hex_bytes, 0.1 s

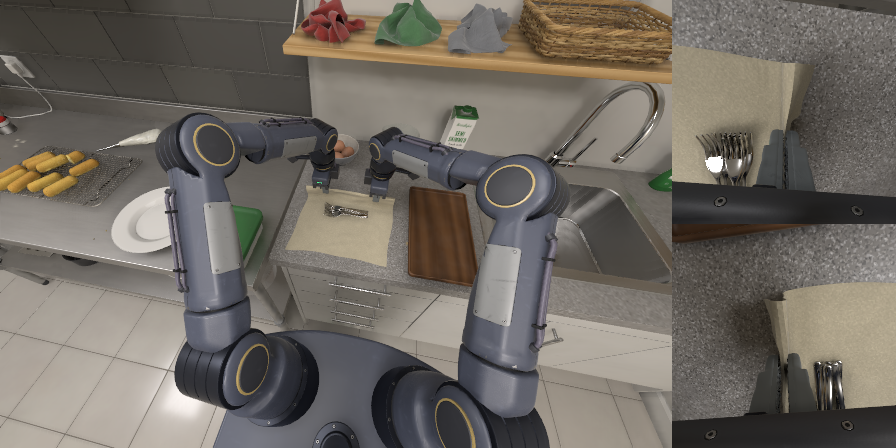R 131 584 537, 3 99 16, -19 16 -97, 6. L -33 584 572, 3 99 15, 19 -15 97, 2. Base. Head 11 54. Camera 636, 0 81 59, 100 0 0

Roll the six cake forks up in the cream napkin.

7FE83B7D78497FD801F347FE7C77DB7B6801801FFF800800800800800
